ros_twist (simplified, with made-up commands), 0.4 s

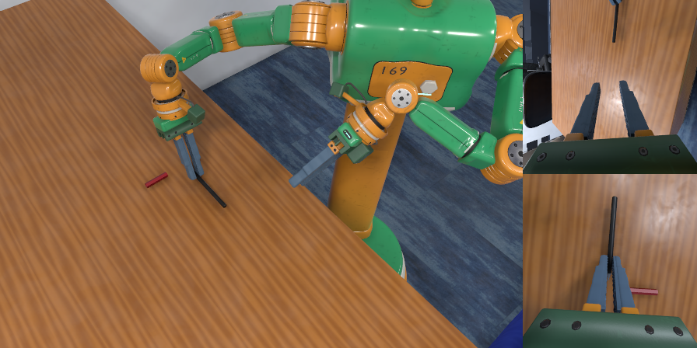R 203 -390 31, 28 27 -92, 70 -71 1, 7. L 277 -177 129, 30 -66 -69, -65 39 -65, 30. Camera 887 -201 894, -63 -5 -78, -10 99 2

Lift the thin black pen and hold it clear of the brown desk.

right_twist: {linear: {x: 0.055, y: 0.124, z: 0.110}, angular: {x: -0.03, y: -0.03, z: 0.29}}
right_gripper: {position: 0.000}
left_twist: {linear: {x: -0.001, y: 0.001, z: 0.000}, angular: {x: 0.00, y: 0.00, z: 0.00}}
left_gripper: {position: 0.030}
